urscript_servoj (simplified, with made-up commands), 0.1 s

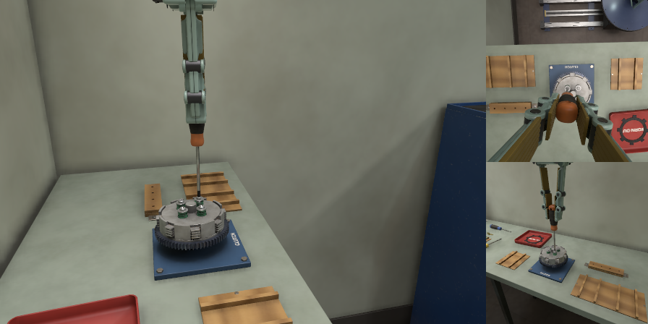R joints 3 32 99 0 48 147, 795 -41 271, 0 0 -100, -50 86 0, 31. Torso joints 153. Base. Camera 429 524 395, 42 -85 -32, -90 -44 0
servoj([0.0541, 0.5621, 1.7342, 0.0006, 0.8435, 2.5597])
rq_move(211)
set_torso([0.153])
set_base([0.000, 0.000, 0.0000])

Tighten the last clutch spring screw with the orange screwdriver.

servoj([0.0536, 0.5624, 1.7356, -0.0004, 0.8417, 2.8836])
rq_move(224)
set_base([0.000, 0.000, 0.0001])
